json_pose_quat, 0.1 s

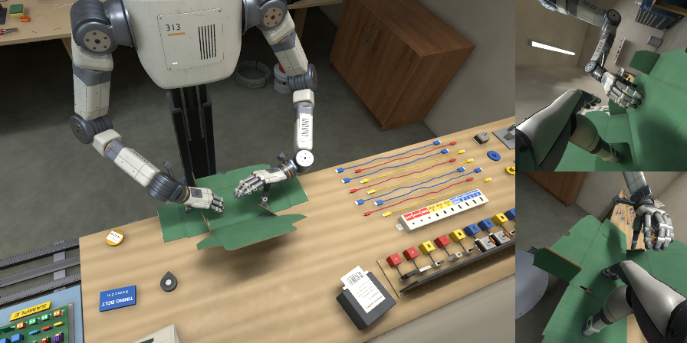R 323 -65 16, 1 3 -100, 10 99 3, 96, tips 15 -13 123, 21 104 125, 4 106 126, -12 107 122, -29 105 102. L 382 88 89, 43 -64 -63, 26 76 -59, 96, tips 16 11 123, 21 -104 125, 4 -107 125, -13 -107 122, -28 -103 103. Base. Camera 874 -139 1002, -52 26 -81, 35 93 7
{"right": {"position": [0.323, -0.065, 0.016], "rotation": [0.004, 0.050, 0.999, 0.016], "gripper": 0.096, "thumb": [0.015, -0.013, 0.123], "index": [0.021, 0.104, 0.125], "middle": [0.004, 0.106, 0.126], "ring": [-0.012, 0.107, 0.122], "little": [-0.029, 0.105, 0.102]}, "left": {"position": [0.382, 0.088, 0.089], "rotation": [0.258, 0.049, 0.903, -0.341], "gripper": 0.096, "thumb": [0.016, 0.011, 0.123], "index": [0.021, -0.104, 0.125], "middle": [0.004, -0.107, 0.125], "ring": [-0.013, -0.107, 0.122], "little": [-0.028, -0.103, 0.103]}, "base": [0.000, 0.000, 0.000]}

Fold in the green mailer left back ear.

{"right": {"position": [0.322, -0.066, 0.008], "rotation": [-0.002, 0.049, 0.999, 0.001], "thumb": [0.015, -0.011, 0.124], "index": [0.022, 0.106, 0.124], "middle": [0.004, 0.108, 0.127], "ring": [-0.013, 0.107, 0.122], "little": [-0.029, 0.104, 0.103]}, "left": {"position": [0.396, 0.071, 0.076], "rotation": [0.257, 0.049, 0.902, -0.343], "thumb": [0.017, 0.009, 0.124], "index": [0.021, -0.106, 0.124], "middle": [0.004, -0.106, 0.125], "little": [-0.028, -0.105, 0.102]}}
